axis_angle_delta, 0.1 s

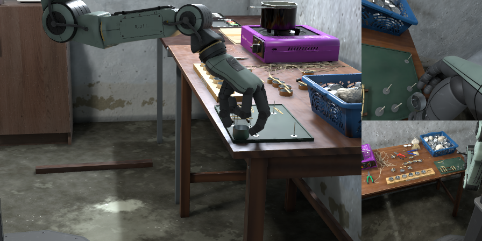R 535 -321 38, 0 0 -100, 70 -71 0, 52, tips 20 21 149, 31 91 150, 8 92 150, -13 49 79. Camera 128 -1586 480, 19 93 -31, 98 -20 1

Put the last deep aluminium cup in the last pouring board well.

position: 0.0 0.0 -0.2; rotation: -0.38 -0.88 -0.30 0.1; gripper: 5.1; thumb: 0.0 0.0 0.0; index: 0.0 0.0 0.0; middle: 0.0 0.0 0.0; ring: 0.0 0.0 0.0
